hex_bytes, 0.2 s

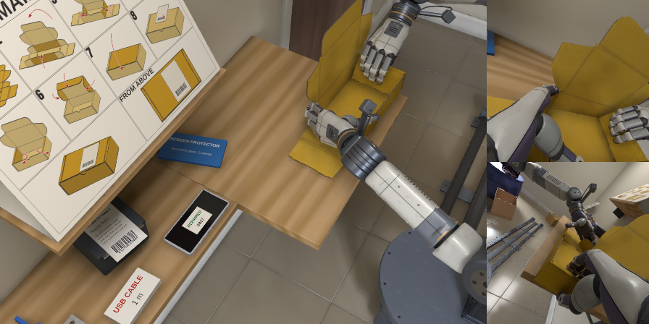R 352 956 1017, -14 97 -20, -55 -25 -80, 30, tips 15 24 124, 21 69 125, 4 70 126, -12 70 122, -28 72 109. L 236 936 877, 45 41 80, 89 -11 -44, 96, tips 21 30 113, 21 -123 113, 4 -122 116, -12 -121 114, -28 -116 93. Base. Camera 1809, 0 79 61, 100 0 0

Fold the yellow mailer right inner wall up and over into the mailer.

7FF7FA83892F80281DB5E7FF8118008008008008007F07FB8007DA8007FC7DA7F8800800800800800800000800800800800800800800800800801814808800800800800800800
